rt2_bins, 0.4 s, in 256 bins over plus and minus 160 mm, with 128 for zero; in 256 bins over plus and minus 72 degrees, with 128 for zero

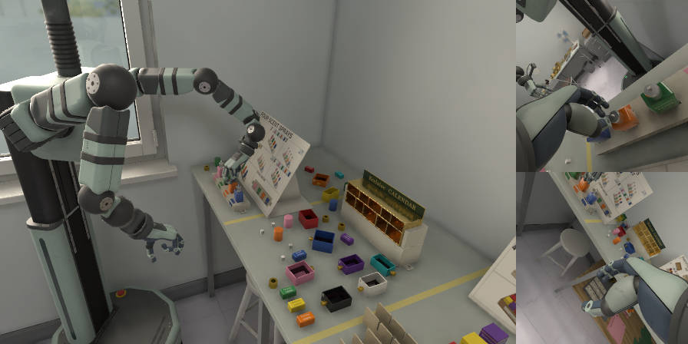R 383 -241 100, 0 0 -100, 74 68 -1, 48, tips 13 9 105, 20 69 105, 6 70 105, -8 33 55. L 467 221 80, -1 -1 -100, 69 72 -1, 9, tips 12 -34 101, 20 -60 105, 5 -52 103, -9 -36 48. Base. Camera 710 -903 708, -11 88 -46, 99 14 2

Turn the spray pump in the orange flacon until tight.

0 128 129 128 128 128 128 102 128 128 128 128 128 128 128 128 128 128 128 128 128 129 131 128 128 128 110 128 139 128 128 131 128 129 126 128 128 129 131 128 128 128
